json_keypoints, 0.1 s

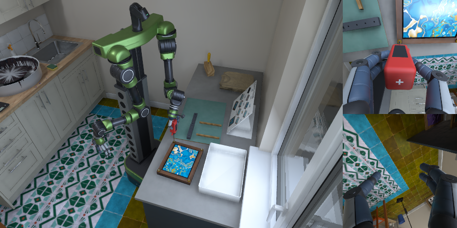R 43 -496 76, 32 -13 -94, 95 0 32, 84, tips 0 -51 146, 12 50 147, -12 50 147. L 360 -90 210, -1 -1 -100, 15 -99 1, 35, tips 0 26 144, 12 -27 146, -12 -26 146. Base. Camera 1133 -1055 1443, -47 57 -67, 79 61 -3
{"right": {"points": [4.4, -480.5, 189.0, -6.6, -496.0, 59.6, 91.8, -495.6, 92.9], "thumb": [0.0, -50.9, 145.7], "index": [11.5, 50.2, 147.0], "middle": [-11.5, 50.1, 147.0]}, "left": {"points": [360.5, -89.6, 329.8, 363.8, -117.6, 209.9, 355.6, -63.0, 209.6], "thumb": [0.0, 25.8, 144.0], "index": [11.5, -27.1, 146.0], "middle": [-11.5, -26.2, 146.1]}, "base": [0.0, 0.0, 0.000]}

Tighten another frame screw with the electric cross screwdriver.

{"right": {"points": [5.0, -480.8, 188.9, -6.3, -496.1, 59.5, 92.4, -495.7, 92.8], "thumb": [0.0, -50.5, 145.8], "index": [11.5, 50.5, 147.0], "middle": [-11.5, 49.8, 146.8]}, "left": {"points": [360.6, -88.9, 329.4, 363.5, -109.4, 209.5, 356.1, -69.8, 209.3], "thumb": [0.0, -4.1, 131.2], "index": [11.5, -0.8, 137.6], "middle": [-11.5, -0.8, 137.9]}}
